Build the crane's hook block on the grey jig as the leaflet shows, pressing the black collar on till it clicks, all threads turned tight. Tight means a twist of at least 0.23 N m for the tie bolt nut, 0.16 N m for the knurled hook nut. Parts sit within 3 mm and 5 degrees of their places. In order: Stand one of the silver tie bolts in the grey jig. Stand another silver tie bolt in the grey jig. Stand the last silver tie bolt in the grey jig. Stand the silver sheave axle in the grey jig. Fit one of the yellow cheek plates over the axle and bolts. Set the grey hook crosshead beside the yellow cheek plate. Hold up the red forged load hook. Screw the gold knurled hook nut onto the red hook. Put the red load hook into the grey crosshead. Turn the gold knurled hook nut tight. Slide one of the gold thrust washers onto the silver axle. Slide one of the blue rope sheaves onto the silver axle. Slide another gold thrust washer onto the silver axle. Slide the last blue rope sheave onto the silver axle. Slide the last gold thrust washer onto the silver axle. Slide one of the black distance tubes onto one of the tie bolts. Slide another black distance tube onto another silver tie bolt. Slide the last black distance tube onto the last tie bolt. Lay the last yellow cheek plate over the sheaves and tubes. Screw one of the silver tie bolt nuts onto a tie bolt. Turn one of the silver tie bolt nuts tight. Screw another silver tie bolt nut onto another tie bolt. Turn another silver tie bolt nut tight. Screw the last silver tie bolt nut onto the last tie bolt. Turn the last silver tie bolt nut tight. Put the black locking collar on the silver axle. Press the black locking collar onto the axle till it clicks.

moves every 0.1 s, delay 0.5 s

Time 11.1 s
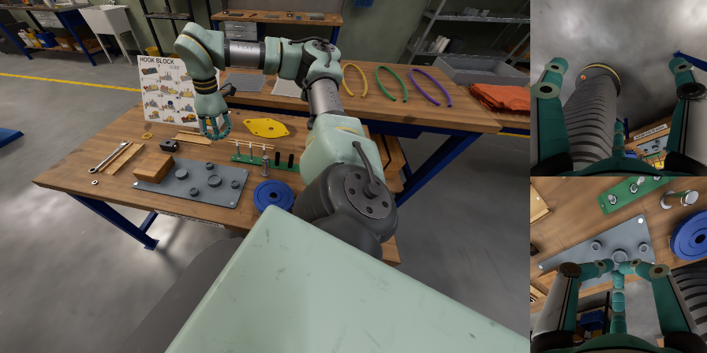C550 R460595367500600499542499409007t500484644i508505642m492504642e530544367 L361581192500600500407500537142t500582647i571459647m429459647e394538131 E442550

R511517518501488500500
R509517515501489500500
R507517512501490500500
R506517508500491500500
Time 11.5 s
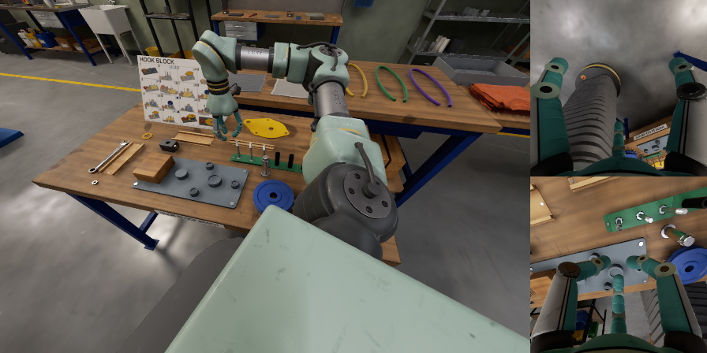C550 R465600377500600500557499418027t500478647i518511647m482511647e535546367 L361581192500600500407500537142t500582647i571459647m429459647e394538131 E442550

R504512505
hold
hold
hold
